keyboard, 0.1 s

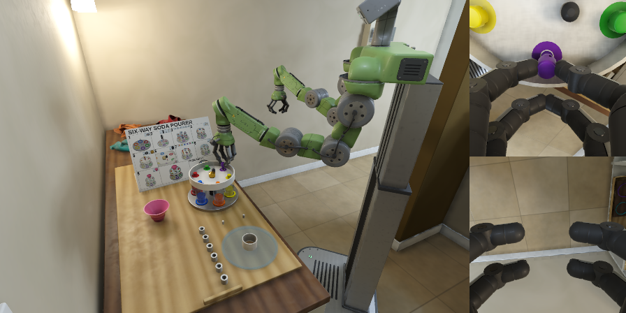R 274 526 1619, 0 100 0, -95 0 -32, 34, tips 19 -25 130, 18 25 130, -18 24 130, -18 -25 130. L -51 564 1041, 0 100 0, -80 0 60, 10, tips 18 12 145, 18 -15 145, -18 -6 145, -18 3 145. Base. Camera 719, -1 46 89, 100 1 0

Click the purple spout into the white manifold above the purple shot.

L> f2 x10
